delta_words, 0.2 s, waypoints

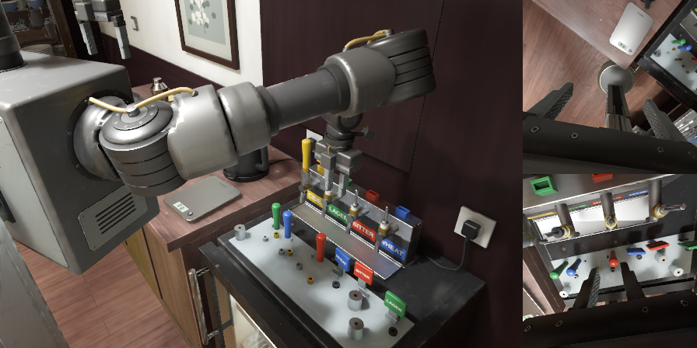R 166 536 782, 0 100 0, 63 0 -78, 33. L -386 206 932, 0 100 0, 87 0 -50, 110. Base. Camera 766, -2 53 85, 100 4 0

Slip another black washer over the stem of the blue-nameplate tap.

R down 60 near 90 ccw 24 L left 1 up 1 away 1 B500500500
